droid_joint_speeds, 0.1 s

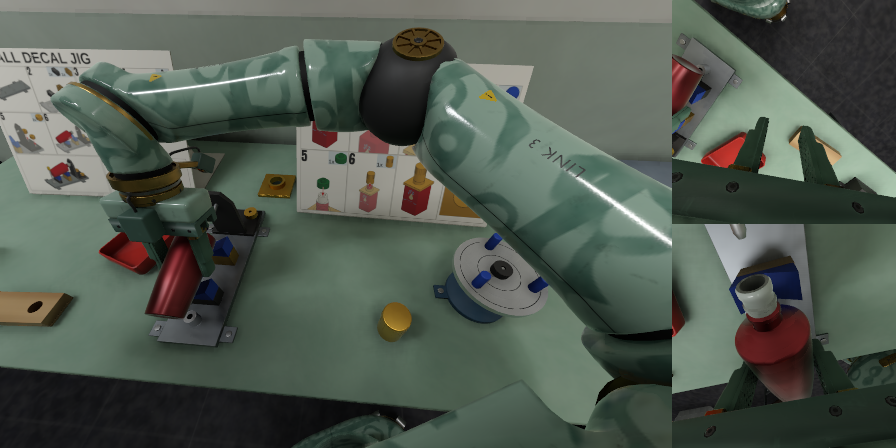R joints 118 -10 -99 68 -88 98 67, 453 137 892, -28 11 -95, -38 -92 1, 54. L joints 146 73 -106 127 157 -126 104, 399 319 985, 0 0 -100, -8 100 0, 34. Torso joints 183. Base. Camera 213 -23 1209, 61 -19 -77, -31 -95 0

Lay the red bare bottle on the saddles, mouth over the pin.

[-0.05, 0.00, -0.02, -0.07, 0.02, 0.01, -0.07, 0.60, 0.00, -0.01, 0.00, -0.01, 0.00, 0.00, 0.00, 0.69, 0.000, 0.000, 0.000, 0.00]
